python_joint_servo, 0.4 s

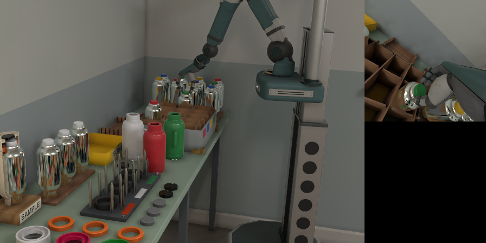R joints 22 25 135 -17 0, 486 -153 195, 1 -1 -100, 93 -37 1, 38, tips 15 20 124, 25 72 125, 7 73 125. Torso joints 718. Base. Camera 312 2149 689, 8 -96 -27, -100 -9 4
arm.servo_j([0.378, 0.430, 2.348, -0.292, -0.003])
arm.gripper.move(0.038)
arm.move_thumb(0.015, 0.020, 0.124)
arm.move_index(0.025, 0.072, 0.125)
arm.move_middle(0.007, 0.073, 0.125)
torso.move(0.718)
base.move(0.000, 0.000, 0.000)

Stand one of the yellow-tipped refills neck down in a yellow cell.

arm.servo_j([0.424, 0.370, 2.257, -0.139, -0.008])
arm.gripper.move(0.052)
arm.move_thumb(0.015, 0.012, 0.124)
arm.move_index(0.024, 0.080, 0.125)
arm.move_middle(0.007, 0.080, 0.125)
